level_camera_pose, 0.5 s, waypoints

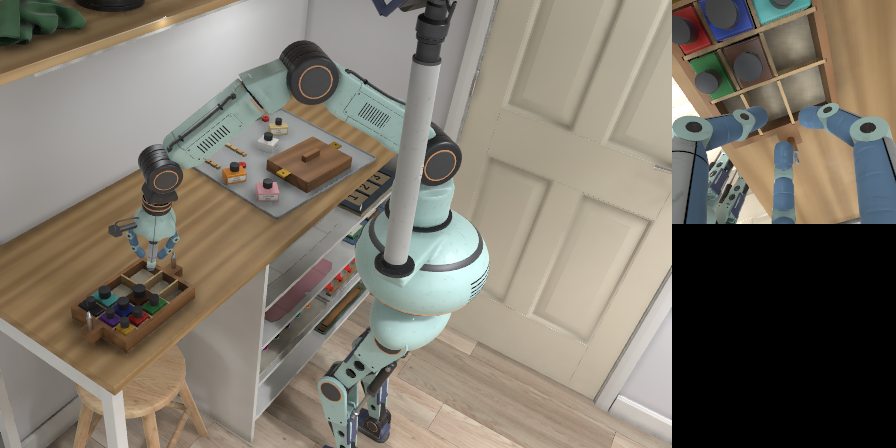R -284 998 1118, -12 99 6, -17 -8 98, 31, tips 0 -24 145, 20 11 145, -20 11 145. Base. Camera 1115, 8 60 79, 99 -13 0
R429749529488599506483492598031t500500500i500500500m500500500 B500500500

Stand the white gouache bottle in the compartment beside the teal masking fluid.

R442749574491599505502495600038t500497502i503503501m497502501
